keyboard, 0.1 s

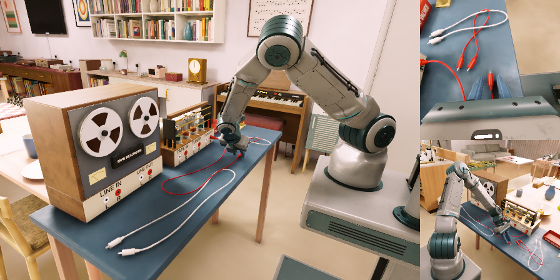R 138 441 933, 31 78 54, 87 -1 -50, 30. Base. Camera 1264, 1 38 92, 100 -3 0

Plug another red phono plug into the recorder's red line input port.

-
